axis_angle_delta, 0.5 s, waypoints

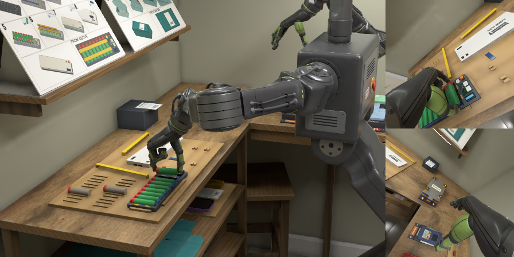R 267 -380 267, 0 0 -100, 100 0 0, 96, tips 15 -12 123, 21 106 124, 4 106 125, -13 107 122, -28 104 102. L 420 281 54, -7 -1 -100, -99 -8 7, 41, tips 15 -8 124, 15 -83 125, 7 -45 62, -10 -42 56, -22 -42 51. Base. Camera -307 1585 721, 41 -84 -35, -90 -43 -3

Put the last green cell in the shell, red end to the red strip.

right position: 0.0 0.0 0.0
left position: 0.3 0.2 -0.9; rotation: 0.01 -0.99 -0.14 3.8; gripper: 2.6; thumb: 0.1 -1.4 -0.1; index: 0.1 1.3 -0.1; middle: 0.0 0.0 0.0; ring: 0.0 0.0 0.0; little: 0.1 0.0 0.0
